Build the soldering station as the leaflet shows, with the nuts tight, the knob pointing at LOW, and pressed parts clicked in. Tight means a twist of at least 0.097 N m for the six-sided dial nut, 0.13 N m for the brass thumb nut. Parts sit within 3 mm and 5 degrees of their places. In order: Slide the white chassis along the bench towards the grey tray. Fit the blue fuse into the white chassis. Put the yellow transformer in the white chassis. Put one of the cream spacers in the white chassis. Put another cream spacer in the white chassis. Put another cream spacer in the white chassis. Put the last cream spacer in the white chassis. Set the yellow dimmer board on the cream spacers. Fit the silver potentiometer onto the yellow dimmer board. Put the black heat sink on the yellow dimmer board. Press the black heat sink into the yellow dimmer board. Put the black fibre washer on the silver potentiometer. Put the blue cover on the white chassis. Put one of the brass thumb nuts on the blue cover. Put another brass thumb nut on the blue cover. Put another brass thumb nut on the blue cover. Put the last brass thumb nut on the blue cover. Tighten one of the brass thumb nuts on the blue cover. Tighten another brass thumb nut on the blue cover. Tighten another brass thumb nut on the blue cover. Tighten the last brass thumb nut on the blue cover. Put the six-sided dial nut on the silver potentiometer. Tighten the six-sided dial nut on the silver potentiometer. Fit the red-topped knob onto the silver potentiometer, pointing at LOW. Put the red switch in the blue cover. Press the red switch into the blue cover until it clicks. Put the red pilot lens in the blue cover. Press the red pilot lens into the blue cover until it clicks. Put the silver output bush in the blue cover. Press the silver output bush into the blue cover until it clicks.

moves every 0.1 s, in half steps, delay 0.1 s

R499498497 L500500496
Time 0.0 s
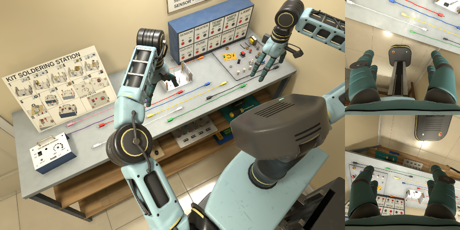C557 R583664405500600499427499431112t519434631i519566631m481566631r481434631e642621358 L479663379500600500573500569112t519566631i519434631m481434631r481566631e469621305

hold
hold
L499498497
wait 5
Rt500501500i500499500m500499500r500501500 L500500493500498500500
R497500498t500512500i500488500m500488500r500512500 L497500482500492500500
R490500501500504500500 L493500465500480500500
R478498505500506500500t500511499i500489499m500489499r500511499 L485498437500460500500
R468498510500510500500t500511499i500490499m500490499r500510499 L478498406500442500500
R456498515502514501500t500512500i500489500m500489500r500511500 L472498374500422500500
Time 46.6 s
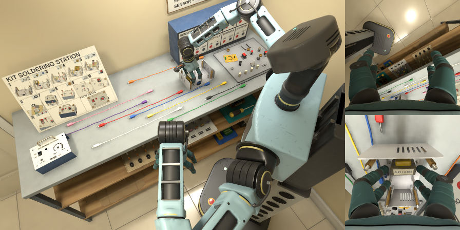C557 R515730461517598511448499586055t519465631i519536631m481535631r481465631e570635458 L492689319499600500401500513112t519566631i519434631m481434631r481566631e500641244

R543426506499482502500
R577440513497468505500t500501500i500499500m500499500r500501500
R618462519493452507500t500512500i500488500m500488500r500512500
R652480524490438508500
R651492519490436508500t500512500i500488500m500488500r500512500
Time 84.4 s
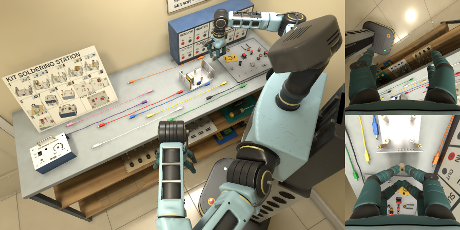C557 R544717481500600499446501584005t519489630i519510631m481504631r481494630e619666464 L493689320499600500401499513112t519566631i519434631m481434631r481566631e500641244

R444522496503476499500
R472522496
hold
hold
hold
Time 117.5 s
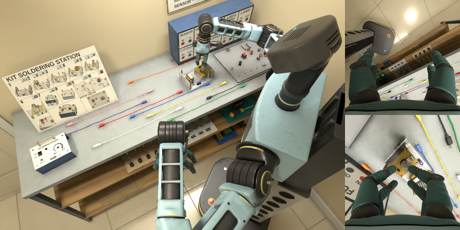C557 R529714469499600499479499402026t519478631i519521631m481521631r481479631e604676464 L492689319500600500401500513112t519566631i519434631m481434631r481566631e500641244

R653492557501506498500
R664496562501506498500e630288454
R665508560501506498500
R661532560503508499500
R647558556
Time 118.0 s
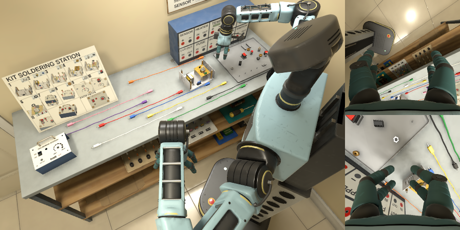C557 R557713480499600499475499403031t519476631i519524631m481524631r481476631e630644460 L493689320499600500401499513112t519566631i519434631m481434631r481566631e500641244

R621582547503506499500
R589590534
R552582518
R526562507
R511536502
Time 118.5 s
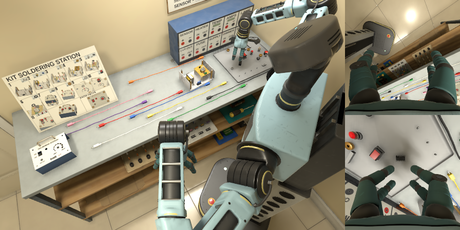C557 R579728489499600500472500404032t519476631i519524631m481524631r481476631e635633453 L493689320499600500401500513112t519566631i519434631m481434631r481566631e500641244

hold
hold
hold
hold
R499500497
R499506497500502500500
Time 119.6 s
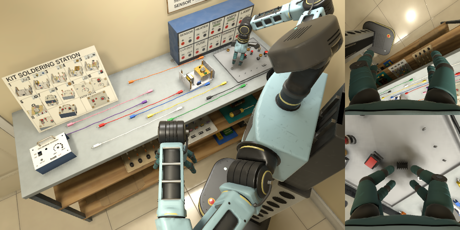C557 R580735490500600500471500404032t519476631i519524631m481524631r481476631e634636455 L493689320499600500401499513112t519566631i519434631m481434631r481566631e500641244

R501514498
R501514498
R501514498
R501514498
R501512498
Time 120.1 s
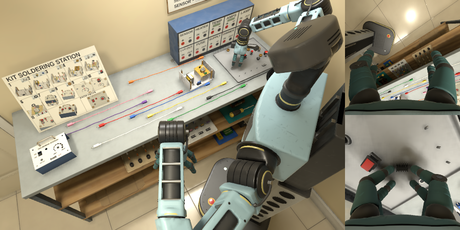C557 R580738490500600500471500404032t519476631i519524631m481524631r481476631e633638456 L493689320499600500401499513112t519566631i519434631m481434631r481566631e500641244

R501508498
R501498498
hold
hold
hold
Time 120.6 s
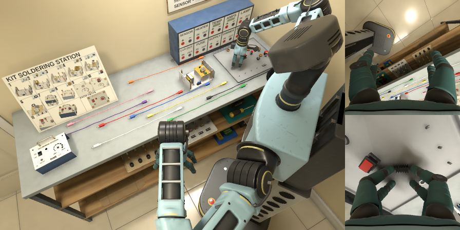C557 R580739490500600500471500404031t519476631i519524631m481524631r481476631e633639456 L493689320499600500401499513112t519566631i519434631m481434631r481566631e500641244

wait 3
R501498498498502499500
R501496498t500505500i500495500m500495500r500505500
hold
Rt500505500m500495500r500505500
Rt500505500i500495500m500495500r500505500
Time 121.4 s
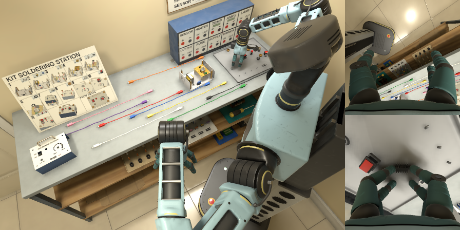C557 R580738490500600500470500405025t519480631i519521631m481521631r481479631e633639456 L493689320499600500401499513112t519566631i519434631m481434631r481566631e500641244

Rt500505500i500495500m500495500r500505500
Rt500499500i500501500m500495500r500505500
Rt500499500i500501500m500495500r500505500
Rm500495500r500505500
Rm500495500r500505500
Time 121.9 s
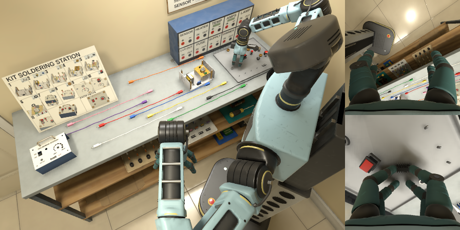C557 R580738490500600500470500405023t519481631i519520631m481514631r481486631e633639456 L493689320499600500401499513112t519566631i519434631m481434631r481566631e500641244

Rm500495500r500505500
Rm500495500r500505500
Rm500495500r500505500
Rt500504498i500494498m500496498r500504498
Rt500511497i500484495m500488494r500512494
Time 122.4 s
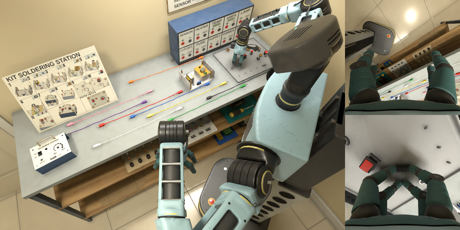C557 R580738490500600500470500405023t519481631i519520631m481507631r481493631e633639456 L493689320499600500401499513112t519566631i519434631m481434631r481566631e500641244

Rt500516494i500476490m500480488r500520488
Rt500517493i500475489m500478487r500522487
hold
Rt500515494
hold
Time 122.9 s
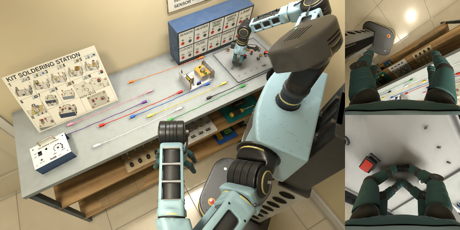C557 R580738490500600500470500405018t519484630i519518631m481505630r481495630e633639456 L493689320499600500401499513112t519566631i519434631m481434631r481566631e500641244

hold
R501482498
R501462498
R499432497
R493410496500502500500
R475400491500510500500
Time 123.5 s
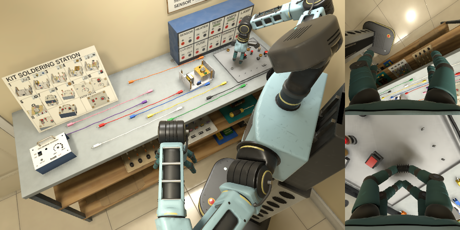C557 R580732490500600500470500405018t519484630i519518631m481505630r481495630e634636455 L493689320499600500401499513112t519566631i519434631m481434631r481566631e500641244

R446404485500520500500
R409428476500532500500
R376456468500544500500
R349478463500554500500
R334492460499562502500
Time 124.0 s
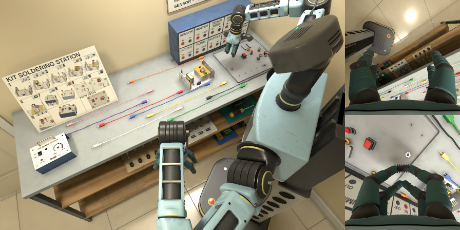C557 R565717486501600500453501411018t519484630i519518631m481505630r481495630e633636456 L493689319499600500401499513112t519566631i519434631m481434631r481566631e500641244

R331498461499566502500e375728542
R334500460501566503500e347700518
R347504462501558503500e342642501
R366510461502548501500e357592491
R403520470502534501500
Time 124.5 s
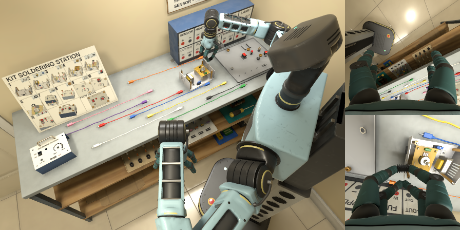C557 R533717479500600499422500438018t519484630i519518631m481505630r481495630e610674464 L493689320499600500401499513112t519566631i519434631m481434631r481566631e500641244

R438528478502522501500
R470524488
R487516494
hold
hold
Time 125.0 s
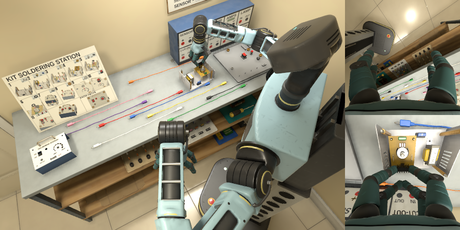C557 R523721476500600500415500448018t519484630i519518631m481505630r481495630e597681462 L493689319499600500401499513112t519566631i519434631m481434631r481566631e500641244

hold
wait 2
R504502500
R504508500501500503500
R506512501
R504512500500502504500
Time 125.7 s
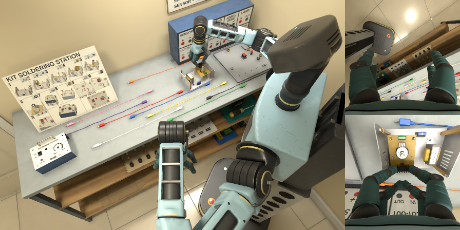C557 R523722476500600500415500448018t519484630i519518631m481505630r481495630e597681462 L493689319499600500401499513112t519566631i519434631m481434631r481566631e500641244

R504512500
R503512499
R501514498500500500500
R501516498
R501514498
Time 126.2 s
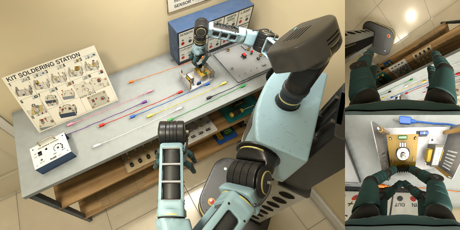C557 R523725476498600500414498449018t519484630i519518631m481505630r481495630e598682462 L493689320499600500401499513112t519566631i519434631m481434631r481566631e500641244

R503512499
R503508499i500474488
hold
R501498498
hold
hold
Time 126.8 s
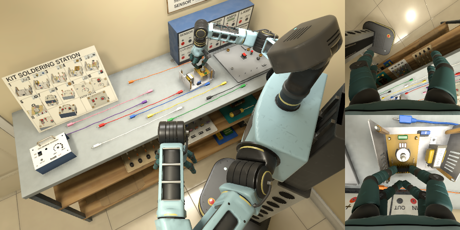C557 R523727476498600500414498449018t519484630i519518631m481505630r481495630e599682462 L493689319499600500401499513112t519566631i519434631m481434631r481566631e500641244

hold
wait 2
Rt500512495i500478490m500482490r500518490
Rt500505498i500490497m500492496r500508496
Rt500499500i500501500m500501500r500499500
Rt500498500i500503500m500503500r500497500
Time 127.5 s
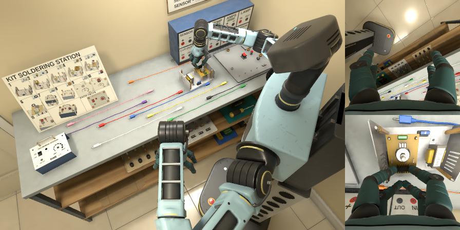C557 R523726476498600500414498449019t519483630i519519631m481506630r481494630e598682462 L493689319499600500401499513112t519566631i519434631m481434631r481566631e500641244

R503500499t500496500i500505500m500504500r500496500
Rt500492500i500508500m500514500r500486500
Ri500506500m500514501r500486501
Rt500498501i500501500
Ri500497500m500506500r500494500
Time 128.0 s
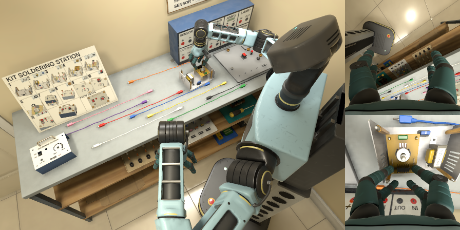C557 R523727476498600500414498449035t519475631i519526631m481519631r481481631e599682462 L493689320499600500401499513112t519566631i519434631m481434631r481566631e500641244

R501490498t500502500m500503500r500497500
R501482498
R501476498
R501476498
R500482500501500498500
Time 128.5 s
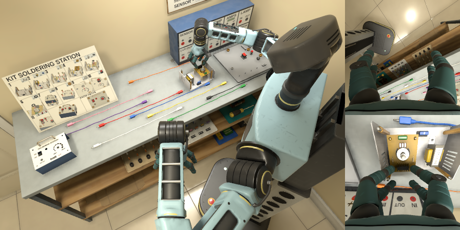C557 R523724476498600500414498449030t519477631i519523631m481523631r481477631e598682462 L493689320499600500401499513112t519566631i519434631m481434631r481566631e500641244

R498492499
hold
R499500497501500498500
hold
R501498498
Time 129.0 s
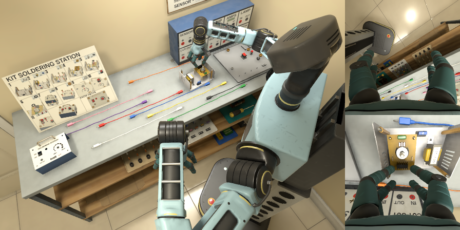C557 R523723476500600500414500449030t519477631i519523631m481523631r481477631e597682462 L493689320499600500401499513112t519566631i519434631m481434631r481566631e500641244

hold
Rt500503500i500496500m500497500r500503500
Rt500504500i500495500m500495500r500505500
Rt500504500i500495500
Rt500504500i500495500m500495500r500505500
Rt500504500i500495500m500495500r500505500
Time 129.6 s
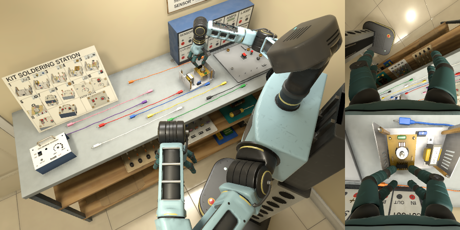C557 R523723476500600500414500449021t519481631i519518631m481518631r481481631e597682462 L493689320499600500401499513112t519566631i519434631m481434631r481566631e500641244

Rt500504500i500495500m500495500r500505500
Rt500504500i500495500m500495500r500505500
Rt500504500i500495500m500495500r500505500
Rt500504500i500495500m500495500r500505500
Rt500504500i500495500m500495500r500505500
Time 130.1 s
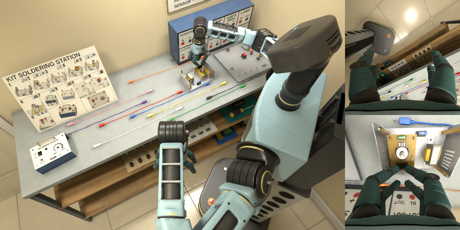C557 R523723476500600500414500449008t519487631i519511631m481511631r481489631e597682462 L493689320499600500401499513112t519566631i519434631m481434631r481566631e500641244

Rt500504500i500495500m500495500r500505500
Rt500504500i500495500m500495500r500505500
Rt500504500r500504500
Ri500499500m500499500r500501500
Rt500505498i500491496m500491496r500509496
Rt500504498i500493497m500493497r500507497
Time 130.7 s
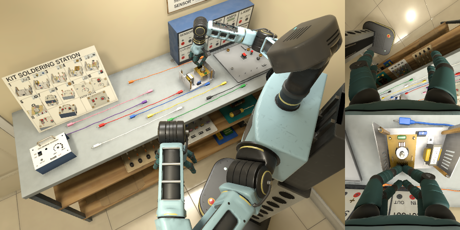C557 R523723476500600500414500449000t519493631i519506631m481506631r481494631e597682462 L493689320499600500401499513112t519566631i519434631m481434631r481566631e500641244

hold
Rt500503499
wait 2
R501502498
R501506498r500506497
R501510498m500494497
R503512499t500504498i500492496m500492496r500508496
R503516499t500512493i500481489m500481489r500519489
R503520499t500519489i500471481m500471481r500529481
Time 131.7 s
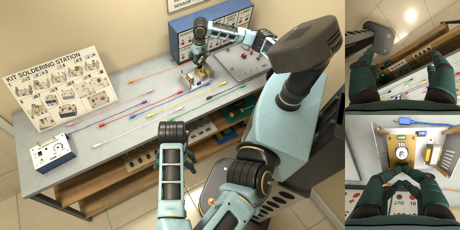C557 R523723476500600500414500449000t518493631i519505631m481506631r481494631e597682462 L493689319499600500401499513112t519566631i519434631m481434631r481566631e500641244

R503524499t500520489i500470480m500469480r500531480
R504528500m500470480r500530480
R503532502
R503536502
R504538500
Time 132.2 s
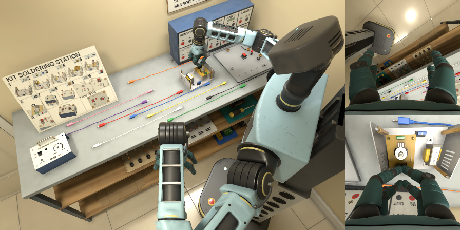C557 R522724476499600500414499449000t518494630i519504630m481505631r481495631e597682462 L493689319499600500401499513112t519566631i519434631m481434631r481566631e500641244

R502502504500500500500
R503502502
hold
hold
hold
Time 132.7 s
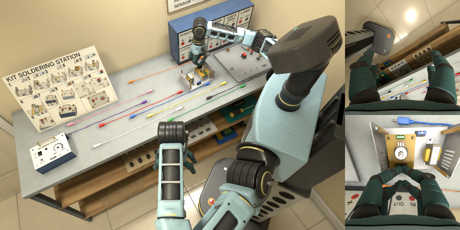C557 R522724476500600499414499449000t518494630i519504630m481505631r481495631e596682462 L492689319500600500401500513112t519566631i519434631m481434631r481566631e500641244

hold
R502500501500500500500
Rt500518490m500471480r500529480
Rt500517490i500472481
R503500499m500472480r500528480
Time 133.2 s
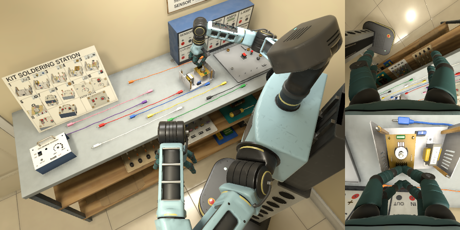C557 R522724476500600499414499449000t518494630i519504630m481505631r481495631e597682462 L493689319499600500401499513112t519566631i519434631m481434631r481566631e500641244

Rt500516490i500473481m500473480r500527480
Rt500515490i500474481m500474480r500526480
Ri500475480
Rt500514490i500476481m500475481r500525481
R501498498t500514490i500477482m500476481r500524481
Rt500512492i500479484m500478483r500522483
Rt500503497i500491493m500490492r500510492
Rt500491502i500509501m500508500r500492500
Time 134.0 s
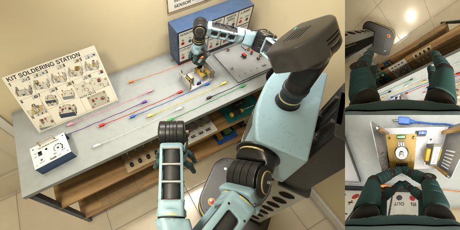C557 R522724476500600499414499449000t518493628i519503628m481505628r481495628e597682462 L493689320499600500401499513112t519566631i519434631m481434631r481566631e500641244

Rt500485503i500519504m500517503r500483503
R503496499t500487503
R503490499503500499500t500494502i500511503m500510503r500490503
R507480500503498499500t500500501i500503501m500503501r500498501
R518472502503494499500t500502500i500499500m500499500r500501500
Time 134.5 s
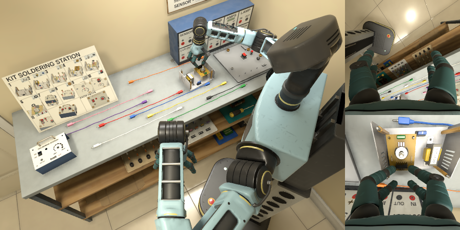C557 R522723476500600499414499449024t518479631i519520631m481520631r481480631e597682462 L493689320499600500401499513112t519566631i519434631m481434631r481566631e500641244

R538472507502486501500t500496500i500505500m500505500r500495500
R567480513500476500500i500504500m500504500r500496500
R596488520500464500500t500497500
R626494529500452500500i500501500m500501500
R649498534501444498500m500499500r500501500
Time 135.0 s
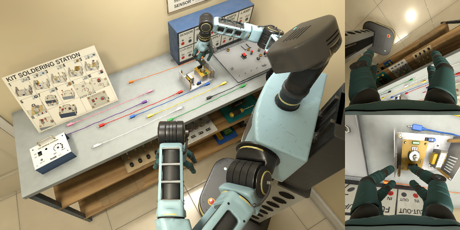C557 R531719478499600501420500440031t518476631i519524631m481524631r481476631e606677464 L493689319500600500401500513112t519566631i519434631m481434631r481566631e500641244

R665496534501434498500t500501500i500499500r500501500e631278475
R674494535501430498500
R684492537499428497500
R690492543501430498500m500499500
R689494545500432500500t500501500i500499500r500501500
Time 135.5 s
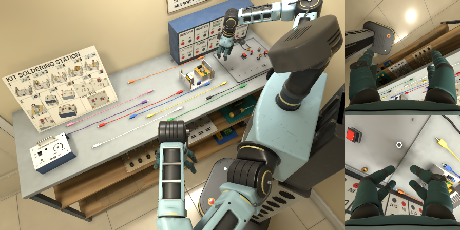C557 R562719485500600501454501411030t518477631i519523631m481523631r481477631e630639458 L493689320499600500401500513112t519566631i519434631m481434631r481566631e500641244

R681498542500436500500
R665510537501442498500
R644526530501448498500
R617552524501456498500
R587568516501468498500
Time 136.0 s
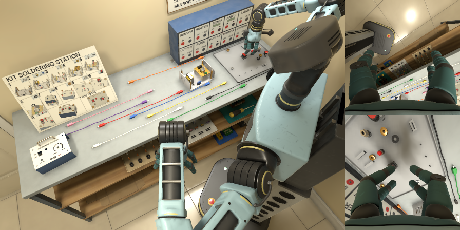C557 R596720494498600501495501400028t518478631i519522631m481522631r481478631e641625445 L493689320499600500401500513112t519566631i519434631m481434631r481566631e500641244

R553570509501480498500
R527558505
R512536500501494498500
hold
R502506497
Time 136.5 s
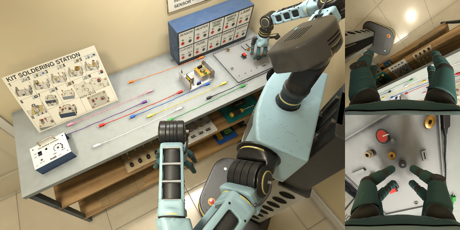C557 R608732496498600501510501400028t518478631i519522631m481522631r481478631e642629446 L493689320499600500401499513112t519566631i519434631m481434631r481566631e500641244

hold
hold
hold
R498510499
R498520499498500499500
R497528498
